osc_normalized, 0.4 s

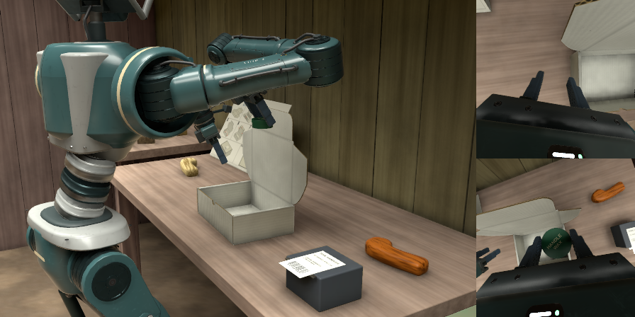R 397 -147 321, 51 -14 -85, -27 -96 -1, 54. L 494 151 146, 35 -21 -91, -53 -85 0, 46. Base. Camera -479 -1074 543, 63 74 -25, 76 -65 -1

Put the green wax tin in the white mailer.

[-0.083, 0.452, -0.544, -0.004, 0.015, 0.009, 0.13, 0.000, 0.000, 0.000, 0.000, 0.000, 0.000, 0.16, 0.000, 0.000, 0.000]
